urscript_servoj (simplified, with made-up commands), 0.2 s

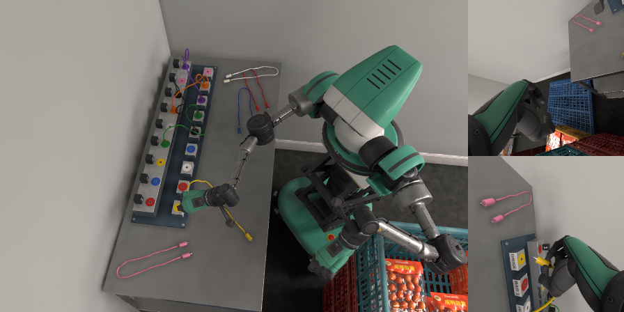R joints 93 2 -67 49 13 -92 27, 724 -127 143, 3 -64 -77, 99 -7 9, 1, tips 18 35 106, 18 58 108, 7 45 63, -10 43 56, -22 41 51. L joints 110 75 -63 114 76 -97 24, 483 345 281, 2 26 -97, -100 9 0, 11, tips 17 -28 106, 18 -65 108, 6 -44 74, -10 -40 66, -22 -39 60. Torso joints 191. Base. Camera 846 467 1412, -25 -45 -86, -86 51 -2
right: servoj([1.6303, 0.0390, -1.1653, 0.8480, 0.2290, -1.6039, 0.4787])
right: rq_move(253)
right: set_thumb([0.018, 0.035, 0.106])
right: set_index([0.018, 0.058, 0.108])
right: set_middle([0.007, 0.045, 0.063])
right: set_ring([-0.010, 0.043, 0.056])
right: set_little([-0.022, 0.041, 0.051])
left: servoj([1.9271, 1.3052, -1.0963, 1.9946, 1.3251, -1.6946, 0.4123])
left: rq_move(225)
left: set_thumb([0.017, -0.028, 0.106])
left: set_index([0.018, -0.065, 0.108])
left: set_middle([0.006, -0.044, 0.074])
left: set_ring([-0.010, -0.040, 0.066])
left: set_little([-0.022, -0.039, 0.060])
set_torso([0.191])
set_base([0.000, 0.000, 0.0000])

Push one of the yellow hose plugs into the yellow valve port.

right: servoj([1.6494, 0.0297, -1.2243, 0.7745, 0.1999, -1.5424, 0.3525])
right: rq_move(255)
right: set_thumb([0.022, 0.062, 0.087])
right: set_index([0.026, 0.031, 0.085])
right: set_little([-0.021, 0.041, 0.052])
left: rq_move(224)
left: set_thumb([0.018, -0.027, 0.107])
left: set_index([0.018, -0.066, 0.107])
left: set_little([-0.021, -0.039, 0.060])
set_base([0.000, 0.000, 0.0001])
